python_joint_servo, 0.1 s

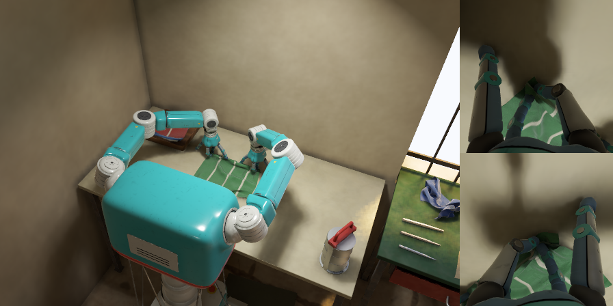R joints 101 28 -110 67 -65 63 50, 556 -108 13, 0 -1 -100, -100 -1 0, 0, tips 0 -3 123, 82 0 119, 0 9 123, -76 0 122. L joints 84 31 -79 68 -92 80 53, 559 122 12, 0 0 -100, 100 0 0, 0, tips 0 4 121, 80 0 120, 0 -9 122, -77 0 122. Torso joints 334. Base. Camera -716 -554 1460, 64 29 -71, 41 -91 0
right.servo_j([1.771, 0.488, -1.919, 1.166, -1.134, 1.093, 0.876])
right.gripper.move(0.000)
right.move_thumb(0.000, -0.003, 0.123)
right.move_index(0.082, 0.000, 0.119)
right.move_middle(0.000, 0.009, 0.123)
right.move_ring(-0.076, 0.000, 0.122)
left.servo_j([1.470, 0.549, -1.375, 1.182, -1.605, 1.402, 0.919])
left.gripper.move(0.000)
left.move_thumb(0.000, 0.004, 0.121)
left.move_index(0.080, 0.000, 0.120)
left.move_middle(0.000, -0.009, 0.122)
left.move_ring(-0.077, 0.000, 0.122)
torso.move(0.334)
base.move(0.000, 0.000, 0.000)

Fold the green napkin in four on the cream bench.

right.servo_j([1.770, 0.489, -1.920, 1.166, -1.134, 1.094, 0.874])
right.move_thumb(0.000, 0.019, 0.106)
right.move_index(0.085, 0.000, 0.118)
right.move_middle(0.000, -0.023, 0.098)
right.move_ring(-0.075, 0.000, 0.122)
left.servo_j([1.471, 0.548, -1.376, 1.181, -1.602, 1.405, 0.917])
left.move_thumb(0.000, -0.015, 0.107)
left.move_index(0.084, 0.000, 0.117)
left.move_middle(0.000, 0.019, 0.100)
